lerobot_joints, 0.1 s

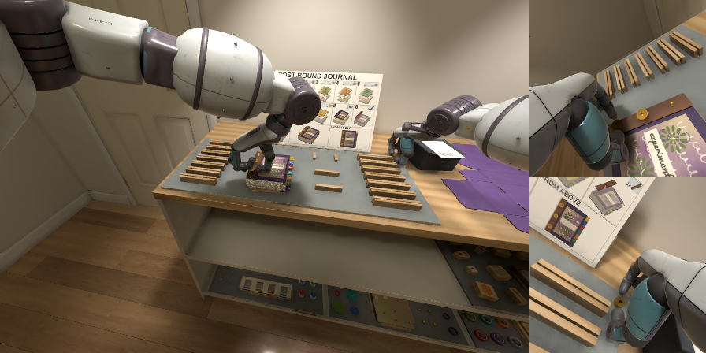R joints 131 47 -101 74 -105 47 -147, 985 -354 8, 5 0 -100, 100 4 5, 16, tips 24 33 133, 26 84 135, 9 54 93. L joints 149 26 -117 98 97 -107 163, 736 144 57, 0 1 -100, 13 -99 -1, 12, tips 24 -35 133, 26 -81 135, 8 -54 92. Torso joints 271. Base. Camera 265 16 413, 78 15 -61, 18 -98 0
{"right_j1.pos": 130.8, "right_j2.pos": 47.4, "right_j3.pos": -101.4, "right_j4.pos": 74.0, "right_j5.pos": -105.5, "right_j6.pos": 47.4, "right_j7.pos": -147.3, "right_grip.pos": 13, "right_thumb_x.pos": 24.1, "right_thumb_y.pos": 32.9, "right_thumb_z.pos": 132.8, "right_index_x.pos": 25.8, "right_index_y.pos": 83.9, "right_index_z.pos": 135.3, "right_middle_x.pos": 8.6, "right_middle_y.pos": 54.4, "right_middle_z.pos": 93.1, "left_j1.pos": 148.6, "left_j2.pos": 25.9, "left_j3.pos": -117.1, "left_j4.pos": 98.5, "left_j5.pos": 96.7, "left_j6.pos": -106.9, "left_j7.pos": 162.7, "left_grip.pos": 10, "left_thumb_x.pos": 24.1, "left_thumb_y.pos": -35.2, "left_thumb_z.pos": 133.3, "left_index_x.pos": 25.8, "left_index_y.pos": -81.5, "left_index_z.pos": 135.0, "left_middle_x.pos": 8.4, "left_middle_y.pos": -54.2, "left_middle_z.pos": 92.5, "t1.pos": 271.0, "forward.pos": 0.0, "left.pos": 0.0, "turn_left.pos": 0.0}

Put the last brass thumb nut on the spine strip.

{"right_j1.pos": 130.7, "right_j2.pos": 47.5, "right_j3.pos": -101.4, "right_j4.pos": 74.0, "right_j5.pos": -105.5, "right_j6.pos": 47.2, "right_j7.pos": -147.3, "right_grip.pos": 14, "right_thumb_x.pos": 23.6, "right_thumb_y.pos": 32.1, "right_thumb_z.pos": 133.3, "right_index_x.pos": 25.9, "right_index_y.pos": 84.0, "right_index_z.pos": 135.5, "right_middle_x.pos": 8.6, "right_middle_y.pos": 54.4, "right_middle_z.pos": 93.2, "left_j1.pos": 148.5, "left_j2.pos": 26.0, "left_j3.pos": -117.1, "left_j4.pos": 98.3, "left_j5.pos": 96.6, "left_j6.pos": -106.9, "left_j7.pos": 162.4, "left_grip.pos": 7, "left_thumb_x.pos": 24.1, "left_thumb_y.pos": -38.2, "left_thumb_z.pos": 133.3, "left_index_x.pos": 26.3, "left_index_y.pos": -77.5, "left_index_z.pos": 135.0, "left_middle_x.pos": 8.4, "left_middle_y.pos": -54.3, "left_middle_z.pos": 92.7, "t1.pos": 270.9, "forward.pos": 0.1, "left.pos": -0.1, "turn_left.pos": 0.0}
